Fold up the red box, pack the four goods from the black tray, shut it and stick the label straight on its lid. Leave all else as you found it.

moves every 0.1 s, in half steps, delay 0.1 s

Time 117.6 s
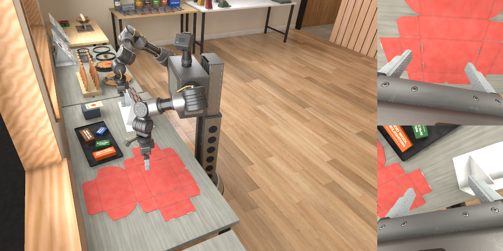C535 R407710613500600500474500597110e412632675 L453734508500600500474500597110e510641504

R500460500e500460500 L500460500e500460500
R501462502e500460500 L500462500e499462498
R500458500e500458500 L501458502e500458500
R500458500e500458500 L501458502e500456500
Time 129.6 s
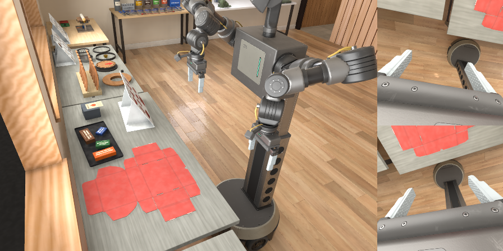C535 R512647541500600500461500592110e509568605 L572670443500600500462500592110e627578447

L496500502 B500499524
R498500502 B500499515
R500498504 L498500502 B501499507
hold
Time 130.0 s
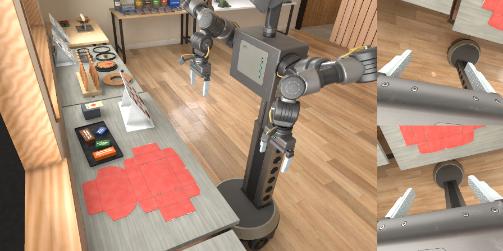C535 R516647535500600500456500590110e508568597 L582671441500600500456500590110e639578448

R496500502 L496498502
hold
hold
hold
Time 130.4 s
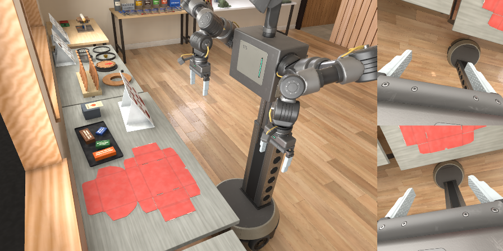C535 R515647535500600500455500590110e508568597 L582670441500600500455500590110e639577448

B500500500
R500500500
R500504496498504498500
R502508492496508496500
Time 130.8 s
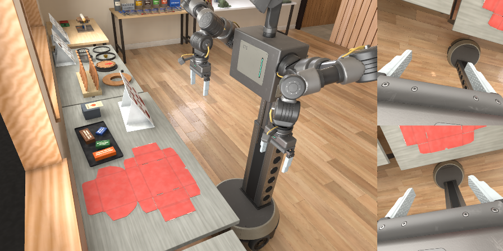C535 R515647535500600500456500590110e508568597 L582670441500600500455500590110e639577448

R505512484494512496500
R505516478490516494500
R509520472488522490500
R511524466486528487500
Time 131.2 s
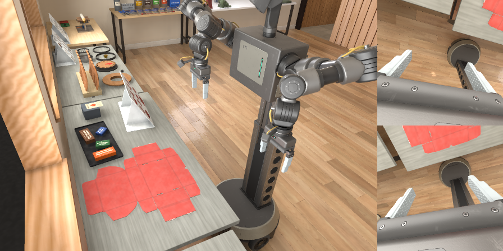C535 R516650531504600495465507593110e506571596 L582670441500600500455500590110e639577448

R512528460485532485500
R514528457485538481500
R516528451483544475500e466550503
R516528447481550471500
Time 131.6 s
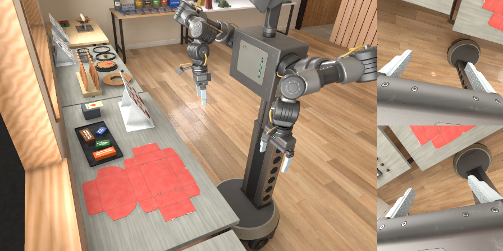C535 R519655524512598484487517598110e499580596 L582670441500600500455500590110e639577448

R514528445481554467500
R514526441484560461500
R510522438484566455500e466578509
R507520436486572449500
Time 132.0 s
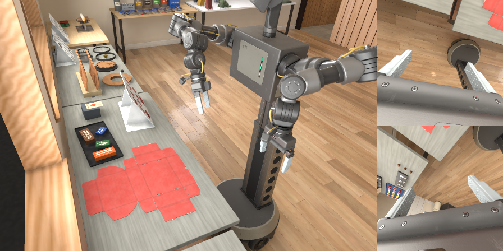C535 R522662510525589463536527589110e492594596 L582670441500600500455500590110e639577448

R500518438488576443500
R492516442491580438500e471602517
R482516445491582432500e473600525
R472518449493584426500e481606527
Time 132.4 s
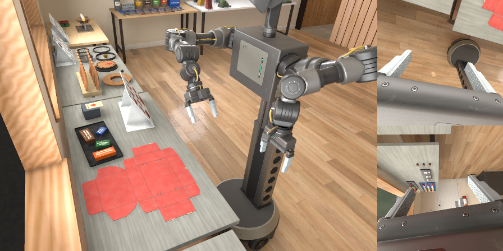C535 R522665499532576443580510559110e486612599 L582670441500600500455500590110e639577448

R458520454495586420500e487610527
R447524462497588414500e493612534
R435530473498588410500e499610536
R427538483498588408500e506610538
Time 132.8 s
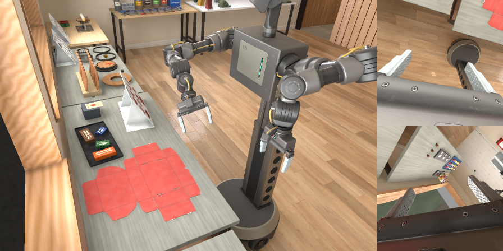C535 R514669489527556422591459503110e483634604 L582671441500600500455500590110e639578448

R416550497496588406500e512610541
R410560508496588404500e518608543
R405570522494588406500e524604545
R402580536494588406500e532600545
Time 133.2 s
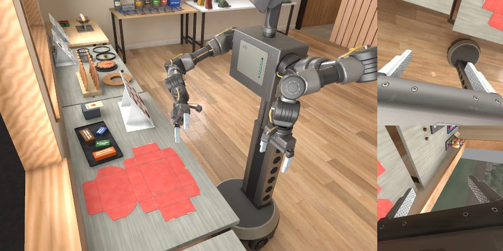C535 R495681488503542409521411460110e485656612 L582670441500600500455500590110e639577448

R404590552492588408500e536596547
R407596566490590412500e542590548
R413606581489590418500e546584548
R422612593489590421500e548576546
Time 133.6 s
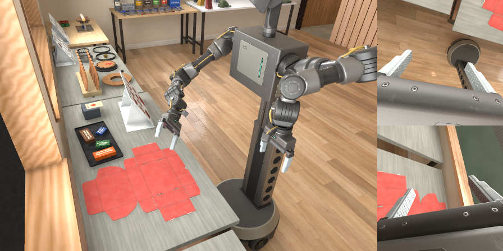C535 R475700499473545415440423479110e492676622 L582670441500600500455500590110e639577448

R434614603491588428500e550570546
R445614612493586434500e550564544
R457612616492582442500e550558542
R471606617494578448500e548550540
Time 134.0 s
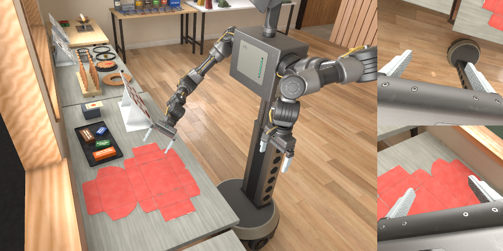C535 R463721518454558433412459525110e503691631 L582670441500600500455500590110e639577448

R483598615496572456500e547542538
R492588608496566462500e543534534
R500576596497558468500e537528530
R505564584499550474500e529522523
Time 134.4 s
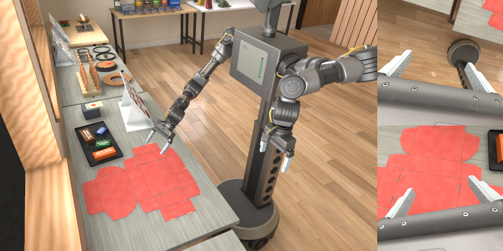C535 R459744544446574459432492573110e512700640 L582670441500600500455500590110e639577448

R507552572501542480500
R508540554501532486500
R506528538500522490500
R505516522502512494500
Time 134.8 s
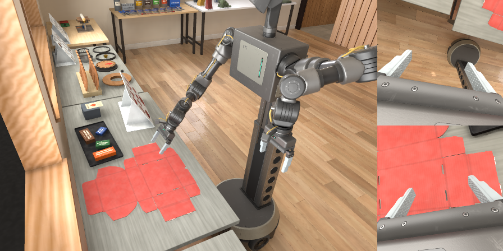C535 R460754558448581473454500589110e518704644 L582670441500600500455500590110e639577448

R500504510502506498500
R500500502500502500500
hold
hold
hold
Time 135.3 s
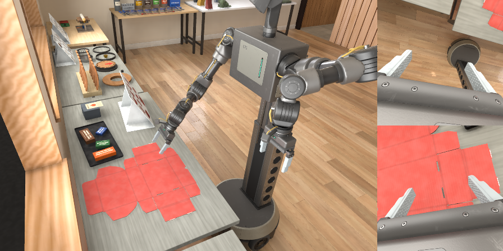C535 R461755560448582476458500591110e520705645 L582670441500600500455500590110e639577448

hold
L500502498500500502500
L500506494500500504500
L500510488500498506500
L501516484500498510500
L499520480497498514500
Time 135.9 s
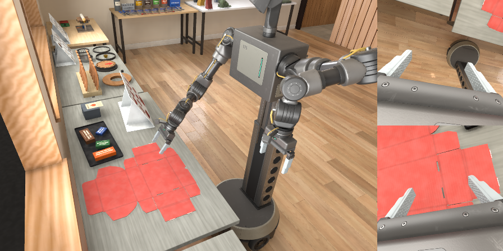C535 R461755560448582476458500591110e520705645 L582672440498600500455499589110e641579448

L497526478497496516500
L497530476497496516500e541558486
L495538476497496518500e545574484
L491544476497496520500
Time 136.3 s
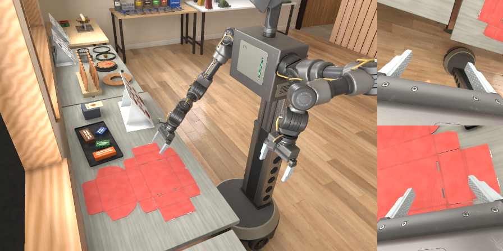C535 R461755560448582476458500591110e520705645 L581677435487599499453495588110e648588445

L489550476497496522500
L485556477497496522500
L479564483497494522500e536616493
L470570491495494522500e524626497
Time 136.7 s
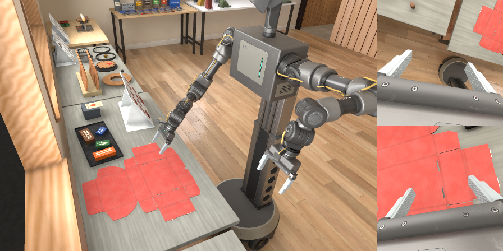C535 R461755560448582476458500591110e520705645 L579687430472596497452489587110e657606443

Re500502500 L460574498495496522500e516630503
L452578504495496520500e502630508
L439578514495496520500e487634514
L431580523495496518500e475640521
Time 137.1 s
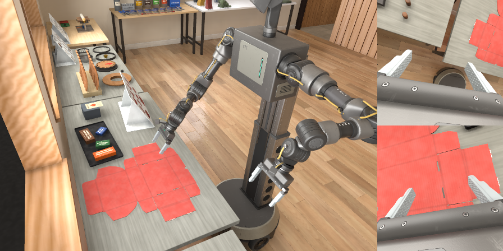C535 R461755560448582476458500591110e520705645 L572702429458591493451484586110e660633443

L421578533495496516500e461634526
L412574538495496514500e449628532
L408572544494494512500e438624540
L404570552492494508500e428618545
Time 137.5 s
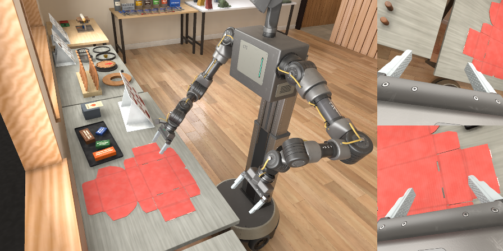C535 R461755560448582476458500591110e520705645 L558717434449586490451481585110e652661448

L402562560492494506500e418608551
L399552570494496504500e410598556
L401540578494498502500e406584560
L400530586492500500500e401572564
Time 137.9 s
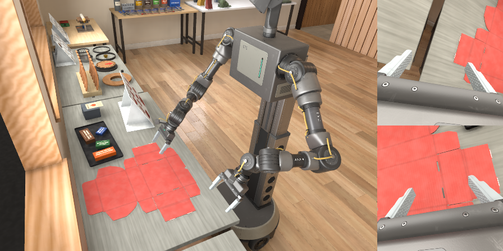C535 R461755560448582476458500591110e520705645 L535732447445582484449483584110e635684458

R500500500 L402520592492500498500e401560566
L406508594492502498500e403548566
L414498595492504498500e407538566
L420492595492506496500e409528566
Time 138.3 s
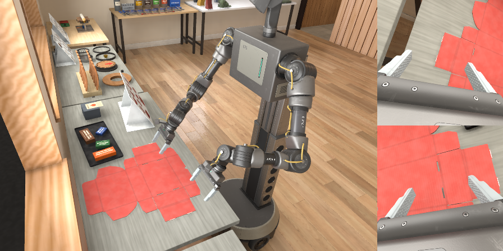C535 R461755560448582476458500591110e520705645 L514737466446582480450488586110e614696472

L428484589492506496500e417518561
L435478585492506498500e426512557
L445478578494506498500e434508551
L453476568494506498500e442502546
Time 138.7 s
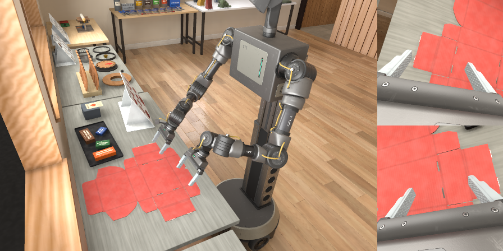C535 R461755560448582476458500591110e520705645 L499734485447582477453494588110e597701485

L462478559494506498500e452498540
L472480547496506498500
L478484537496504498500
L485488525
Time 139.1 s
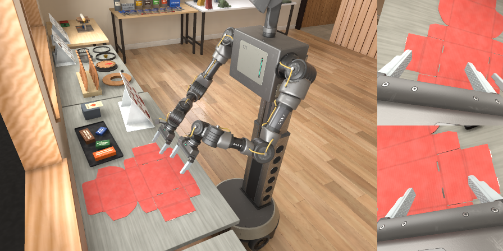C535 R461755560448582476458500591110e520705645 L490729498448582476457499590110e586701494

L493494514
hold
hold
hold
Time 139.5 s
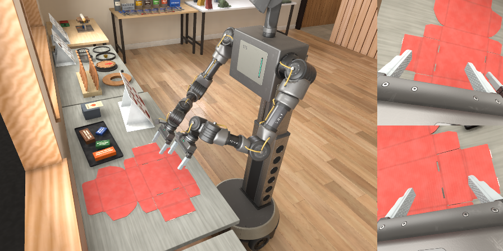C535 R461755560448582476458500591110e520705645 L488728501448582476457500591110e583701497

L500500500
R500504500500500500460 L498510500500502500460
R500514500500500500460 L498546502500502500460
R500524500500498502460 L500582500500500500460
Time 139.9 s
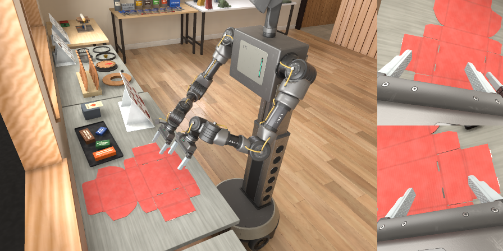C535 R461755560448582476458500591110e520705645 L488728501448582476458500591110e584701496

R500530500500498502460 L502600496500500500460
R500532500500500500460 L502600498500502502460
R500534500500500500460e496498494 L502598500500502502460
R500534500500500500460 L502598500500500500460
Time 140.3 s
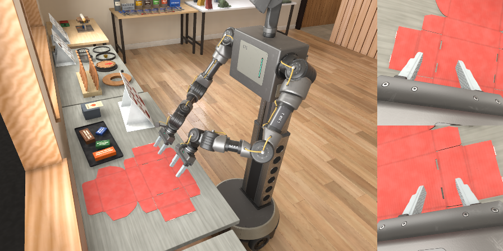C535 R461761560448582476457500590054e520705644 L488747501448582476458500591062e585695484

R498532502500500500460 L500596500500500500460
R502528500 L500584500500502502467e487504516
R502516500 L500550500
hold
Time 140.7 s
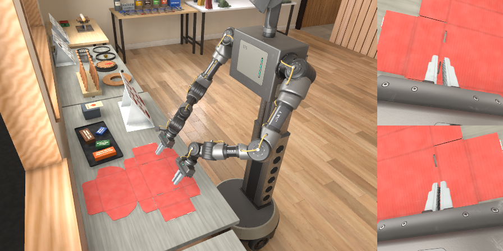C535 R460768560448582476457500591000e520705643 L488767501448582476458501591004e584695486

hold
hold
hold
R500524502 L500524502500498498500
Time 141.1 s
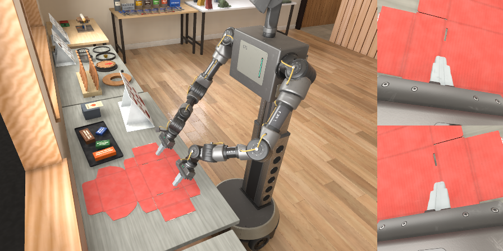C535 R461769560448582476457500590000e520705643 L488769501447582476459500591000e583695486

R500546504500502498500 L502544504
R502544504 L502542506
R500526502 L500526504
R502518500 L500518500
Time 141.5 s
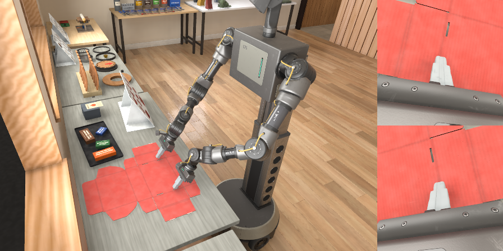C535 R461775561448582476458500591000e521705640 L488775502448582476458501591000e582697490

R502516498 L502516500
R500510500
R504508502 L504508502502500500500
R524508507 L524508509
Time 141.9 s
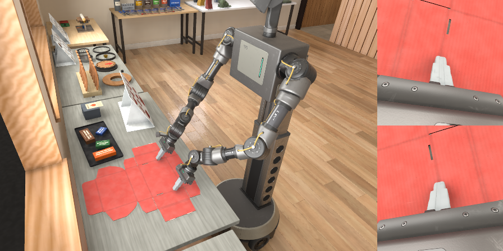C535 R461778560448582476458500591000e521705639 L488778501448582475458500591000e581697491

R547508514 L545508516
R563508521 L561508520e541510478
R567508521 L565508521
R563508521e517508535 L563508519
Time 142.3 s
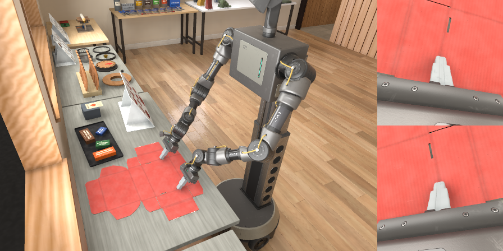C535 R466778562448582476458500591000e524707644 L493778503447581476458500591000e587699488

R561508518 L561508518
R561508520 L563508519
R563508521 L563508519
R563508521 L563508521
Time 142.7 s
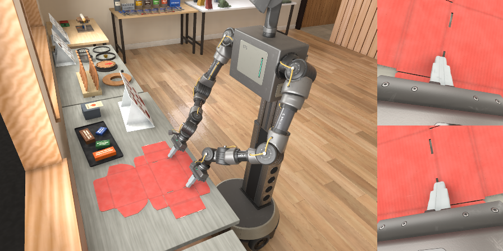C535 R480778566448582476458500591000e527709651 L507778507447581476458499591000e596700484

R559508518 L559508518e527500485
R540508512 L542508512
R518508505
L506508502
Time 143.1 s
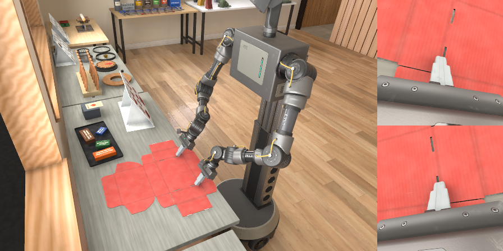C535 R490778569447581476458500591000e530710655 L517778511447581476458500591000e601700480

hold
hold
R512508504 L518508507
R520508509 L529508513
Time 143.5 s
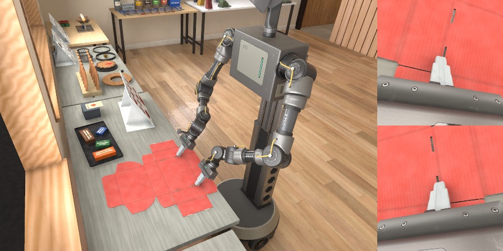C535 R491778569448582476458500591000e530710655 L518778511447581476458500591000e601700480

R526508511 L537508516
R524508511 L537508516
R518508507 L526508511
R508508504
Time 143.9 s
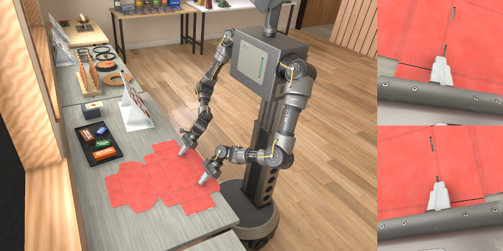C535 R494778571448582476458500591000e531710656 L523778513447581476458500591000e604700479

hold
hold
R486490497504500492540 L486490491504500490540
R464474491507500484540 L465474479507502484540
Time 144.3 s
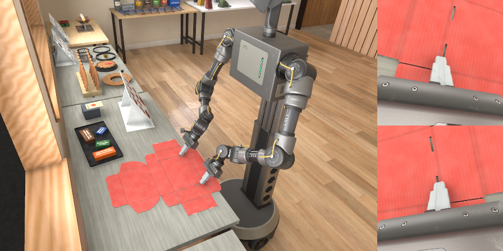C535 R495778571448582476458500591000e531710657 L524778514447581476458500591000e604700479

R435472483507502482540 L436474459509502482540
R417488483507502480540 L422488451511502482540e459506530
R411500480507502480540 L418500447511502482540e431496531
R409502480507502480540 L414500445509502482540e411484528
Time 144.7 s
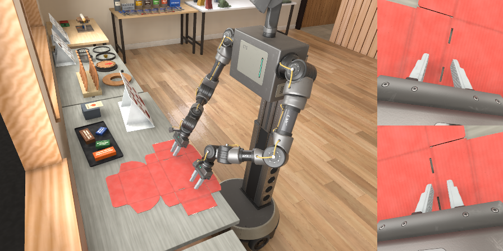C535 R481774568459589481459501591036e533711651 L511774505458589482459499591053e602701483

R409500478507500482540 L414500446509502480540e399472528
R411500478507500482540 L416498449509502482535e389458528
R419498481505502484538 L422498453509502484500
R427498483505502484500 L430498455509500484500
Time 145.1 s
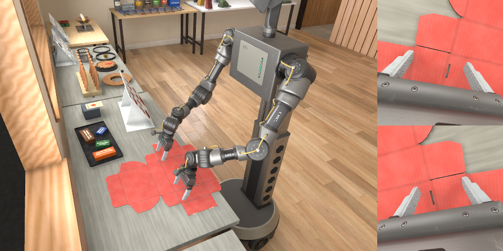C535 R462774564471595485460502592093e526707634 L493774494469594488460498592109e581696489

R444498488504500488500 L449498468506500488500e410448536
R472496491502500494500 L477498485
hold
hold
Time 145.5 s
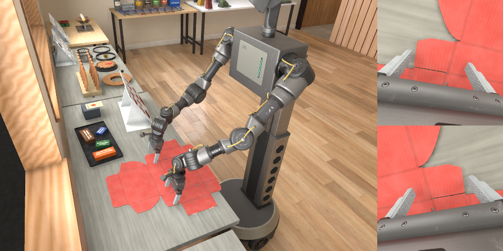C535 R453774561478597488461503592110e516699622 L484774489476597493460497592110e564686495

hold
hold
L498502498
R498502502
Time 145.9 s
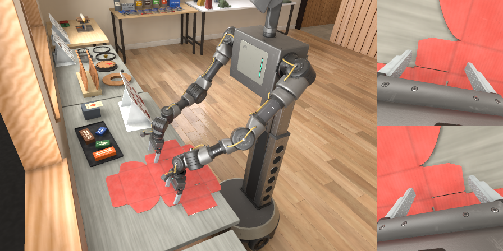C535 R453774561477597488461503592110e516699622 L485774489475597492460497592110e564686495

R498500502
hold
R500500500
hold
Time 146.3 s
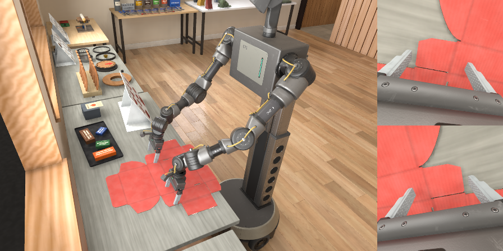C535 R453774562477597488461503592110e516699622 L485774489475597492460497592110e564686495

hold
R500510500498500500500 L500510500502500500500
R500518500496500498500 L500520498504500502500
R498524500494498498500 L498524498506500502500
